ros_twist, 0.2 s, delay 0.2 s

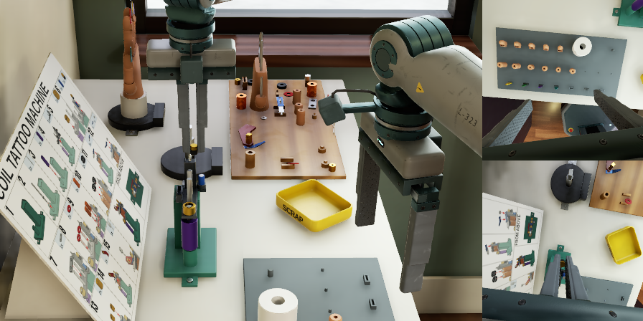R 697 -159 156, -1 0 -100, -98 20 1, 11. L 528 196 178, 0 0 -100, 0 -100 0, 128. Base. Camera 914 925 767, -23 -83 -50, -97 25 1

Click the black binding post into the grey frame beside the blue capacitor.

right_twist: {linear: {x: 0.002, y: 0.004, z: 0.000}, angular: {x: 0.00, y: 0.00, z: 0.00}}
right_gripper: {position: 0.000}
left_twist: {linear: {x: 0.000, y: 0.000, z: 0.000}, angular: {x: 0.00, y: 0.00, z: 0.00}}
left_gripper: {position: 0.128}
cmd_vel: {linear: {x: 0.000, y: 0.000}, angular: {z: 0.00}}
